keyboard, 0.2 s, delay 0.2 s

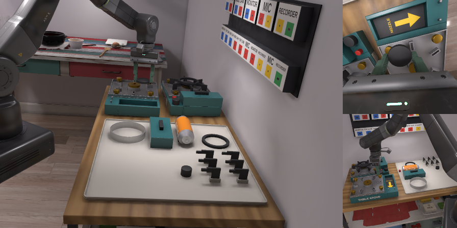R -79 399 1304, 0 100 -1, -100 0 9, 55. Base. Camera 532, 4 39 92, 100 -10 0

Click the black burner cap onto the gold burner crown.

> a15 f9 w26 x10
